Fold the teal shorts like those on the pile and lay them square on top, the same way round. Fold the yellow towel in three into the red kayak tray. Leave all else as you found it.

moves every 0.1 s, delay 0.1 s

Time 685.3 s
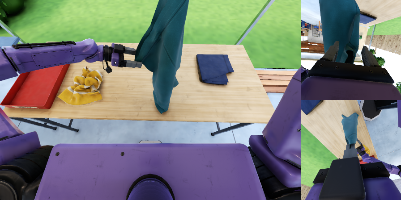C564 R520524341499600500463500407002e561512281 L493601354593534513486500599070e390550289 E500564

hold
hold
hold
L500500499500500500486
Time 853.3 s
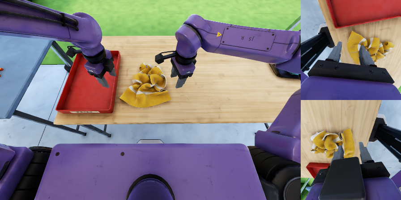C564 R531606323500600500527500404048e608549289 L457603324500600500536500593054e432500259 E500564

R496544507500495500500
R496550508500495500500
R496553508501495500495
R496553507501495501500
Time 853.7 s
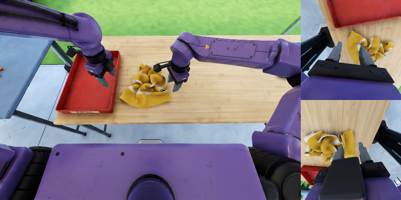C564 R530620325501600499532499405042e607554292 L457603324500600500536500593054e432500259 E500564

R496552506501495501500
R496548505500495501500
R497544504500495500500
R498538504
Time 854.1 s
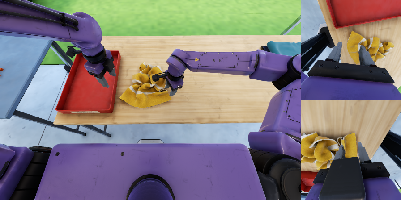C564 R529636327500600500537500407043e605561295 L457603324500600500536500593054e432500259 E500564

R499534503501498500497e497519504
R499530502
R499528501
R499523501
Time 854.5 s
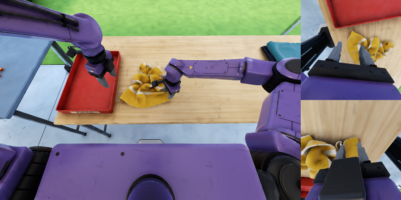C564 R529647328500600500539500408040e603567297 L457603324500600500536500593054e432500260 E500564

R499518500
R500510500500500500500
hold
hold
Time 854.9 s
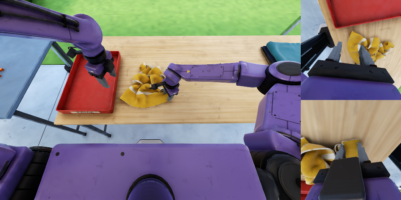C564 R529653328500600500539500408040e602571298 L457604324500600500536500593054e432500260 E500564

R500501500
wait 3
R500501500
R500502500
hold
hold
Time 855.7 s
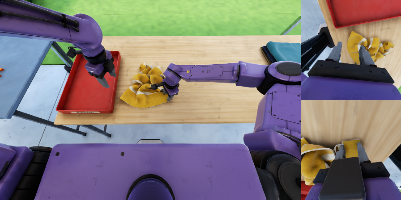C564 R528653328500600500539500408040e602571298 L457604324500600500536500593054e432500260 E500564

R501502500
hold
R501502500
R500502499
hold
R500502499500500500496
hold
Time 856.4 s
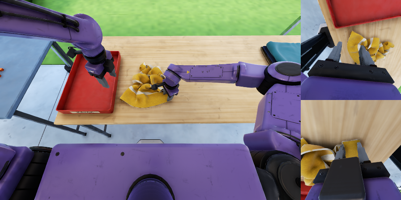C564 R529654328500600500539500408040e602571298 L457604324500600500536500593054e432500260 E500564

R501503500499500500495
hold
R501502500499500500494
hold
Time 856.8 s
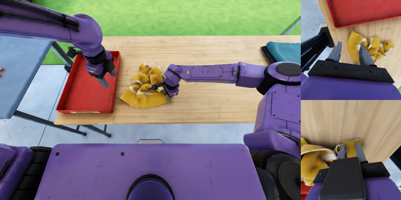C564 R529654329500600500539500408025e602571298 L457604324500600500536500593054e432500260 E500564

R500502499500500500495
R500503499
R500503499500500499495
hold
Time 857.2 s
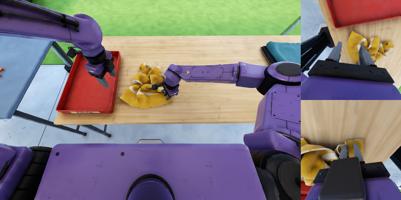C564 R528654329499600501539501408015e602571298 L457604324500600500536500593054e432500260 E500564

R501502499499500499495
hold
R501503499499500500497
hold
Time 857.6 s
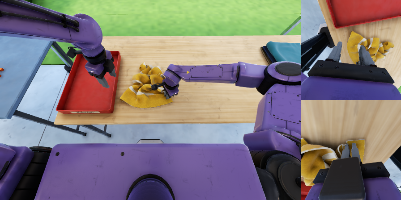C564 R529654328500600501539501408005e602571298 L457604324500600500536500593054e432500260 E500564

R500503499499500500495
hold
hold
hold
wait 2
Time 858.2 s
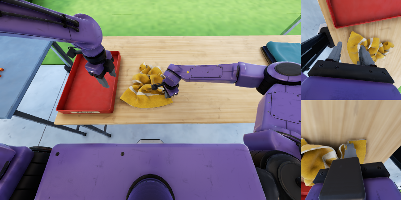C564 R528654329500600500539500408000e602571298 L457604324500600500536500593054e432500260 E500564

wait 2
R501498499
R501496498
R502494497
R502493495
R503494491
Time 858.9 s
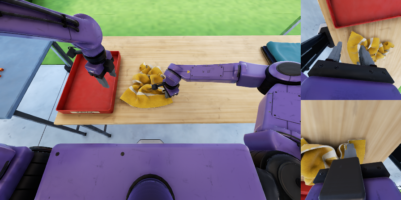C564 R529653328500600500539500408000e602570298 L457604323500600500536500593054e432500260 E500564

R504497486
R505500482
R506502482
R504504486
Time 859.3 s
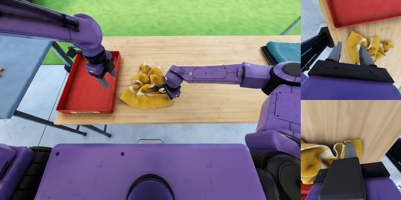C564 R530652323500600500539500408000e605570296 L457604324500600500536500593054e432500260 E500564

R503506491
R502507496
R501507498 L500500500
R501505499
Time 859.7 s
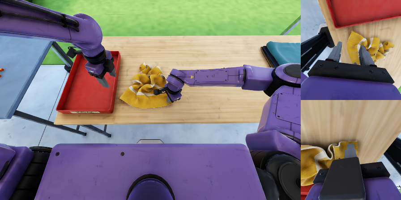C564 R531654321500600500539500408000e606570295 L457604324500600500536500593054e432500260 E500564

R500503499
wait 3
R500501500
hold
hold
R500501500
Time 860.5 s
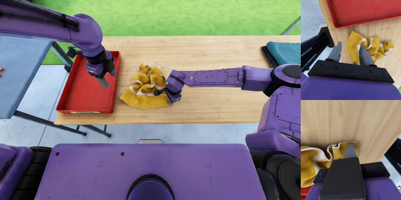C564 R531655321500600500539500408000e606571296 L457604324500600500536500593054e432500260 E500564

hold
R500502500
R501501499
R502501497
R504501494
R506501492
R508501490
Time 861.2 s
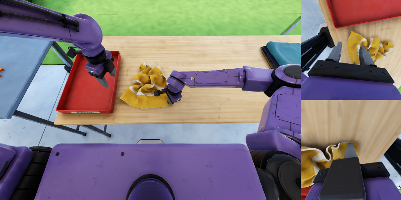C564 R532655319500600500540500408000e607571295 L457604323500600500536500593054e432500260 E500564

R509501488
R511502486
R511502485
R512501483
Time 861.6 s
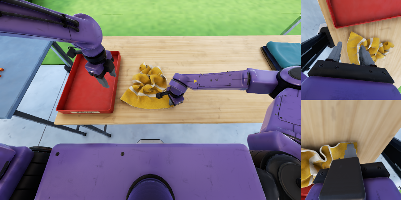C564 R534655316500600500540500408000e609570293 L457604323500600500536500593054e432500260 E500564

R513501483
R513501483
R513502483
R512502484
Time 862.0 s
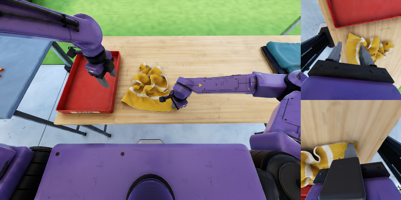C564 R538655311500600500540500408000e613570290 L457604324500600500536500593054e432500260 E500564

R511501485
R510501486
R509501488
R507502491
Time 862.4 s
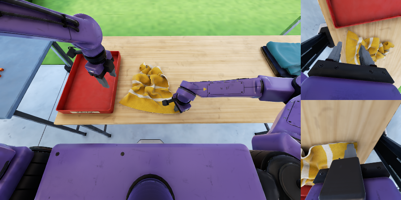C564 R541655307500600500539500408000e616570286 L457604324500600500536500593054e432500260 E500564

R506502493
R504501495
hold
hold
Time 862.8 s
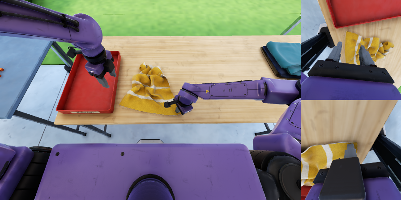C564 R542655305500600500539500408000e618570284 L457604324500600500536500593054e432500260 E500564

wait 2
R500499500500501499500 L501503500
R500497500500502499500 L502507500
R500493500500503499500 L503515499
R500490501500503500500 L504522500
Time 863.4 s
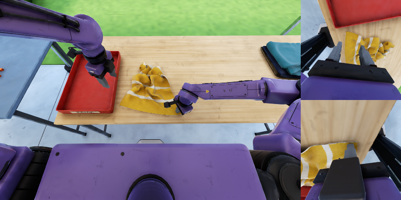C564 R542655304500600500539500408000e618569284 L457604324500600500536500593054e432500260 E500564

R500489501500503500500 L505530499500499500500
R500491502500503500513 L506536499
R499494502500504500500 L508541499
R499497504500505500522 L508545499500500500497
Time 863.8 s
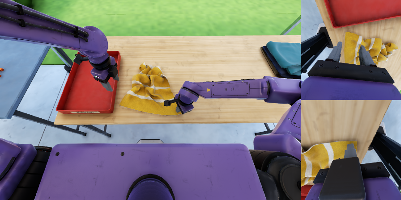C564 R542652305500600500536500407003e618568284 L459612323500600500535500594054e434502266 E500564

R499499505500506500500 L509547500
R499500506500506500513 L508548499
R498500506500506500500 L508547500501499500500
R498500507500506500512 L507545499
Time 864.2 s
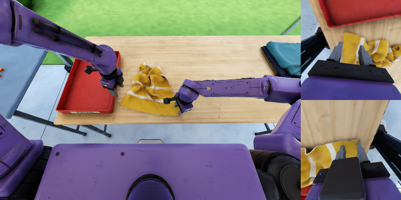C564 R542651306500600500530500405038e618568284 L461627323499600500535501594051e439506276 E500564

R498500506500507500500 L506540499
R499500505500506500500 L505536499
R499502503500505500500 L504532499
R500503502 L503530500500500499500
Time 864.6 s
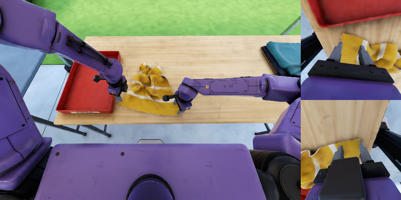C564 R542651308500600500524500403050e617568285 L463640323499600500534500594051e445513284 E500564

R500505501 L502527500
R500506500 L502525500
R499507500 L501520499
R499506500 L501515499
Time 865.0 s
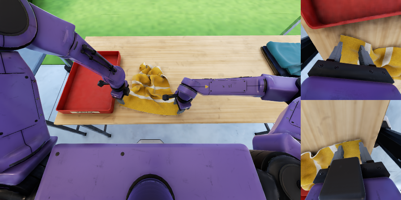C564 R542652308500600500521500402050e617569285 L464649323500600500534500594051e448519290 E500564

R500504500 L501509500
hold
hold
hold
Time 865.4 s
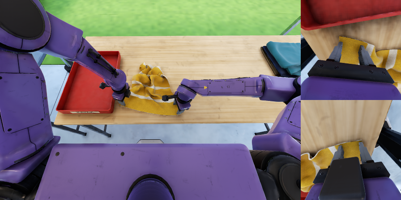C564 R541654308500600500521500402050e616570286 L465653323500600500534500594051e449521293 E500564

hold
R499500500 L500501501
R499501502 L500501502
R499502503 L500502503
R499503502 L500503502
R500504501 L500503501
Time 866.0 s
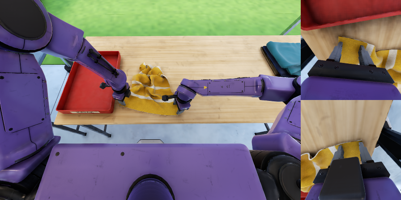C564 R541654309500600500521500402050e616570286 L465653323500600500534500594051e449522293 E500564

R500504500 L500503500
R500504500 L500502500
L500502500
R500503500 L500502500500500500497
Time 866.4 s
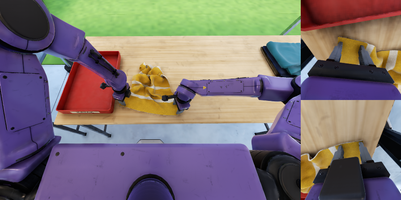C564 R541655309500600500521500402050e616570286 L465654324500600500534500594051e449522294 E500564

L500502500500500500496
L500502500
L500502500500500500503
R500502500499500500494 L500502501500500500497
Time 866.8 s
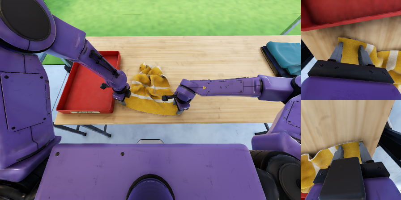C564 R541655309500600500521500402050e616570286 L465655324500600500534500594047e449523294 E500564

hold
hold
R500503500
R500503500500500500495 L500502500500500500495
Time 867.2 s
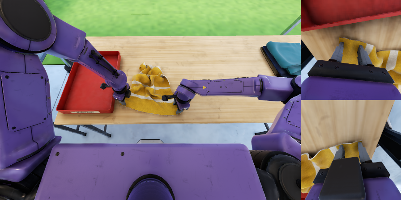C564 R541655309500600500521500402044e616570287 L465655324500600500534500594044e449523294 E500564

hold
hold
hold
R500502500500500500495 L499502500500500500495
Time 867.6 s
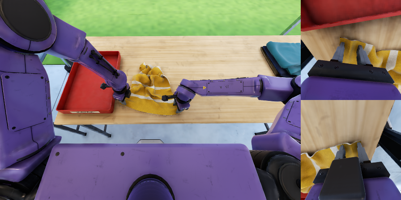C564 R541655309500600500521500402040e616570286 L465655324500600500534500594039e450523294 E500564

hold
hold
hold
R500503500499500500495 L500502500499500500495
hold
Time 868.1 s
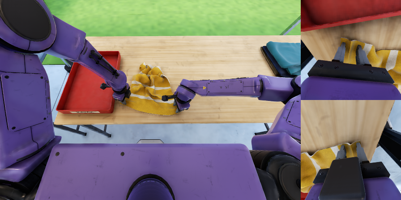C564 R541655309500600500521500402035e616570286 L465655324500600501534499594034e449523294 E500564

hold
hold
R500502501500500500495 L500502500500500500495
hold
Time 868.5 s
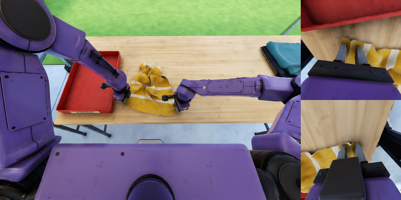C564 R541655309500600500521500402025e616570286 L465655324500600500534500594025e449523295 E500564

hold
R500503500
R500503500500500499494 L500503500500500501495
hold
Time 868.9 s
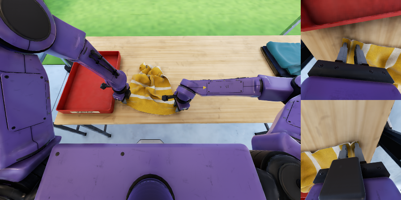C564 R541655309500600500521500402025e616570287 L465655324500600500534500594025e449523295 E500564

L500502500
R501503500499500500500
R501502500499500500495 L500502500500500500494
hold
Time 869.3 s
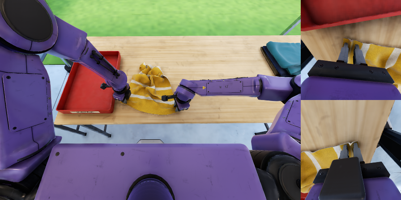C564 R541655309501600500521500402019e616570287 L465655324499600500534500594020e450523294 E500564

R500503500
hold
R500503500500500500495 L500503500499500500496
hold
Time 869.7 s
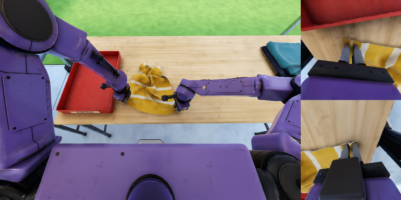C564 R541655309501600500521500402010e616570287 L465655324500600501534500594011e450523294 E500564

L500502500499500500497
hold
R501502501500500500497 L500502501500500500497
hold
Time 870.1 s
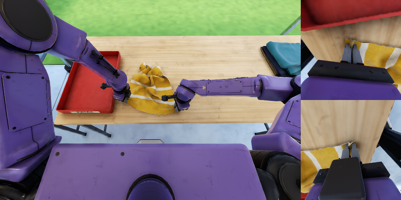C564 R541655309501600500521500402006e616570287 L465655324499600500534500594005e450523294 E500564

R501503501 L500503501500500500503
R500500501 L500500501
hold
hold
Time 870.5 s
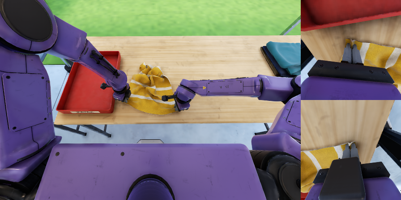C564 R541655309501600500521500402006e616570287 L465655324500600500534500594006e450523295 E500564

hold
hold
L500501500500500500495
hold
hold
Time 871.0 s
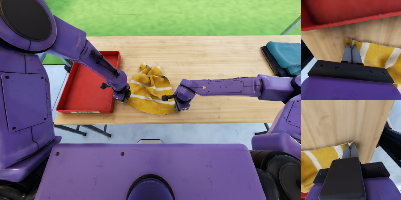C564 R541655309501600500521500402006e616570286 L465655324500600500534500594004e450523294 E500564

R500501500
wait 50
R500499501500502500500 L500499500500499500500
R500496501501503500500 L500496501501498500500
R500491503501505500500 L499491501501496500500
R500487503502505500500 L499487500502496499500
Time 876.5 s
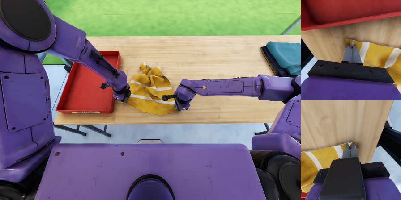C564 R541654309501600501520500402006e616570286 L465654323500600500533500594004e450522294 E500564

R500482504501506500500 L499482500502496499500
R500479504501506500500 L499479499502496499500
R500477505501506500500 L499477500501496500500
R501476506502505500500 L499476500501495500500
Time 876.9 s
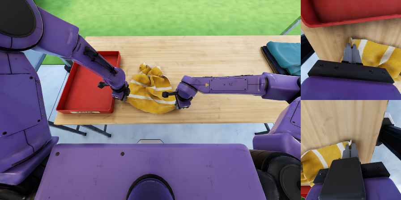C564 R541649310501600502513502401006e617568285 L464649324500600503529497596004e449519290 E500564

R501474508503505501500 L499474501502495499500
R501471509504505501500 L499471502504494499500
R501466512505504501500 L499466503505493499500
R500462514505504500500 L499462503505493499500
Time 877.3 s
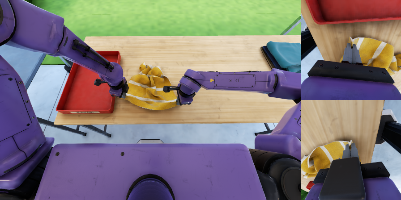C564 R542641313500600505508505400006e618565284 L464641324501600505524495597004e447513285 E500564

R501458517505504500500 L499458504505492499500
R501456518505504500500 L499456505505493499500
R501455519505504500500 L499455506505493499500
R501456518506503500500e500486496 L499456505505493499500
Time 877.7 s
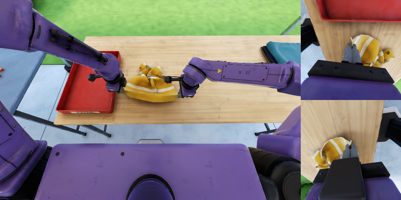C564 R542626319500599511503511401006e619558281 L464626326501599512515488598004e444505272 E500564

R501460517506503500500 L499460505505493499500
R501465515505504501500 L499465504505492499500
R501473513505504501500 L500473504506492500500
R500480510505504501500 L500480504506493500500e499494482
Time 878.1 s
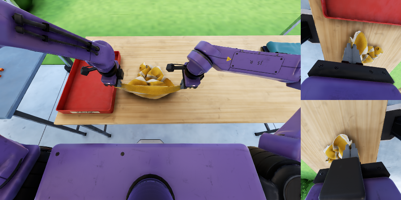C564 R542614324500599517499517401006e619554280 L464614327501598517507483598004e442500262 E500564

L500489503504495500500e498497489
R500494503 Le496499495
hold
hold
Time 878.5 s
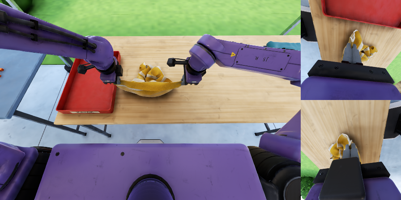C564 R542611325500598520497520402006e619553280 L464611328501598521503479598004e442500259 E500564

hold
hold
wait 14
R500497501503500500500 L499497500503499500500e487499500
R500493502505500500500 L500493502505499500500e474499499
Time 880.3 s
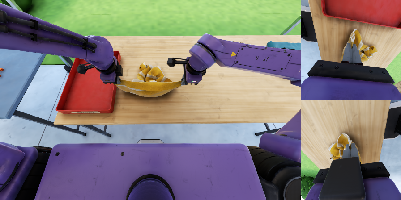C564 R542611325500598520497520402006e619553280 L463611328501598521503479598004e441500259 E500564

R500486505507500500500 L500486504507499499500e458501499
R500480506508500499500 L500480506508499499500e450505498
R500473508509500499500 L500473508509500499500e444509498
R501468509508500500500 L499467511509500500500e444512497
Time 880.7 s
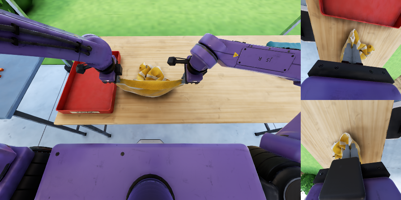C564 R542608327500596526497526404006e619552279 L464608329501597526503474597004e431500259 E500564

R501461511508500500500 L499461512509499500500e446514496
R501457512508501500500 L499456513509499500500e452516495
R501453512508501500500 L499453513509499500500e457516495
R500450512509500500500 L499450513509500500500e464516495
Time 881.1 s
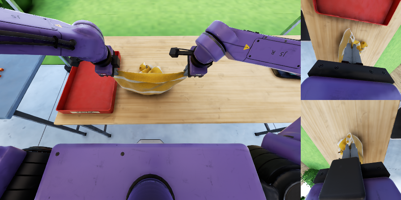C564 R543597330501594535497535406006e619549277 L464597332501594534502466594004e414504258 E500564

R500448512509500499500 L499449513509500500500e470514496
R501448512509500499500 L499448513509500500500e476512496
R501448511508500499500 L499448512508499500500e482510496
R501448511508500500500 L499448511508499500500e486508496
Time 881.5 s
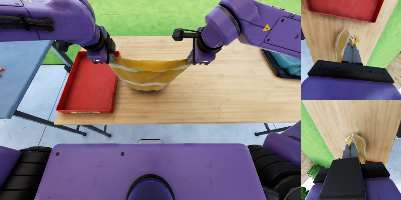C564 R543581333501590543497543410006e618543276 L463582336502590543502457590004e403509257 E500564

R500450510508500500500 L500450509508499500500e488508498
R500451508508500500500 L500451508509500500500e487509501
R500453506509500500500 L500453507510500500500e486511504
R500452506510500500500 L500453506510500500500e486512506
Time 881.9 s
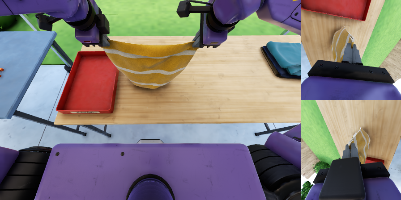C564 R543564337502586551497552414006e616536274 L463564339502586551502449586004e398512257 E500564

R500451505511500500500 L500451506511500500500e488512508
R500448505511500500500 L500448505511500500500e490511509
R500446505511500500500 L500445505511500500500e493510510
R500444505511500500500 L500444505511500500500e495508511
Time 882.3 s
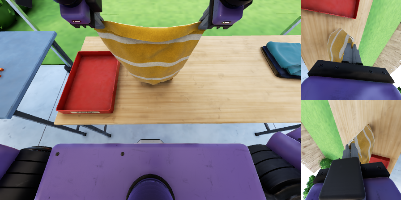C564 R543551338502580560498560420006e615533272 L463551341502581559502441581004e395515259 E500564

R500443504511500499500 L499443505511500500500e498507512
R500443504511500499500 L499443505511500500500e500506513
R500444504511500500500 L499444504511500500500e502505514
R500446503511500500500 L500447504511499500500e504502511
